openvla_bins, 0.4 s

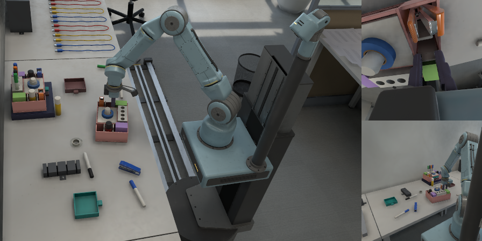R -303 -77 1834, -16 72 67, -11 -69 71, 21. Base. Camera 1313, 16 -72 -67

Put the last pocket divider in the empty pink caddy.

128 129 129 128 128 128 110 128 128 128
